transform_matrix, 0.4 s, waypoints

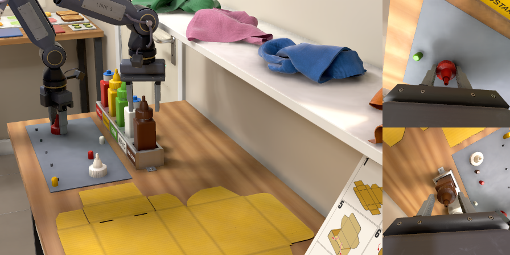R 588 -147 159, 0 -1 -100, -93 36 0, 56. L 410 140 19, 0 0 -100, 34 -94 0, 43. Base. Camera 160 -1517 678, 35 86 -37, 93 -38 0
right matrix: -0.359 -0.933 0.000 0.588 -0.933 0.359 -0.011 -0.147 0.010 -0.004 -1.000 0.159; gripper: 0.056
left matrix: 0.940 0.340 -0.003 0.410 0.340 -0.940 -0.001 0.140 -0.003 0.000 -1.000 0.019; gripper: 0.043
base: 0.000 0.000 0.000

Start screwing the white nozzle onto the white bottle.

right matrix: 0.411 -0.911 0.000 0.558 -0.911 -0.411 -0.003 -0.152 0.003 0.001 -1.000 0.212; gripper: 0.060
left matrix: 0.895 0.446 -0.004 0.419 0.446 -0.895 -0.001 0.147 -0.004 0.000 -1.000 0.082; gripper: 0.033
